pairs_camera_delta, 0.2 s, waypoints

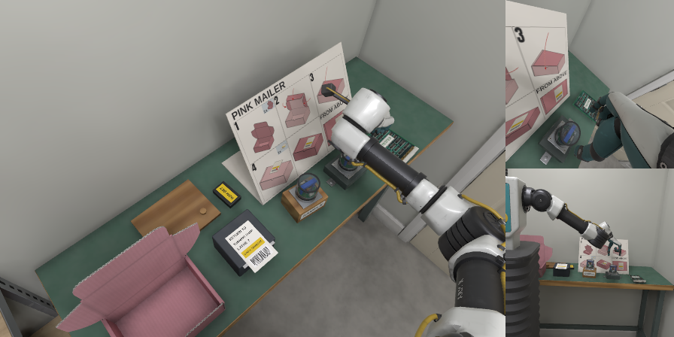R 284 -90 935, -2 53 85, 65 -63 42, 47, tips 15 4 124, 15 89 126, 6 43 74, -10 40 66, -21 39 60. Base. Camera 1738, 1 -54 -84

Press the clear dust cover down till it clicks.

position x=+1 y=-3 z=-7 rotation rx=-0.6 ry=+1.6 rz=+1.9 grip=-1 thumb thumb_x=+0 thumb_y=+0 thumb_z=+0 index index_x=+0 index_y=+1 index_z=+0 middle middle_x=+0 middle_y=+0 middle_z=+0 ring ring_x=+0 ring_y=+0 ring_z=+0 little little_x=+1 little_y=+0 little_z=-1 | base forward=+0 left=+1 turn_left=+0.0
